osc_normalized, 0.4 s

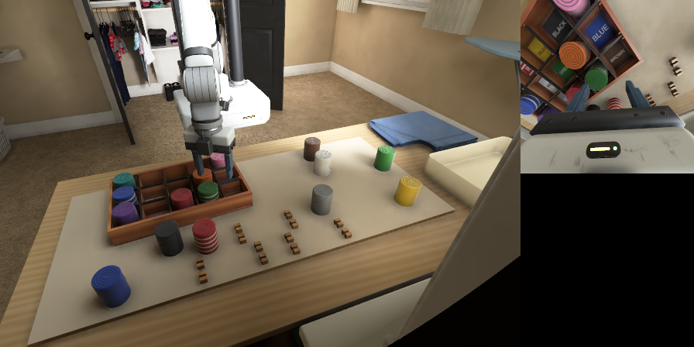R 530 -101 140, 0 0 -100, 56 83 0, 68. Base. Camera 1115 -190 559, -76 27 -59, 36 93 -2

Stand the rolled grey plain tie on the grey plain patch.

[0.232, 0.536, 0.106, 0.000, 0.000, 0.000, -0.23, 0.000, 0.000, 0.000]
